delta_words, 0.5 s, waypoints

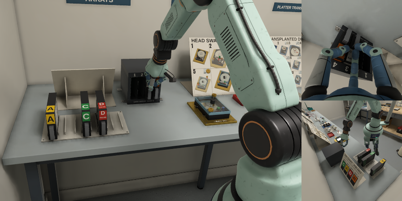R 37 452 1050, -13 89 43, -96 0 -28, 13, tips 0 -15 146, 18 7 148, 7 7 139. Camera 560, 3 45 89, 100 -7 0

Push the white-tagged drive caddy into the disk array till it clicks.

R left 21 up 23 near 51 tipnear 1 cw 1 open 57t500484501i509509499m427512505
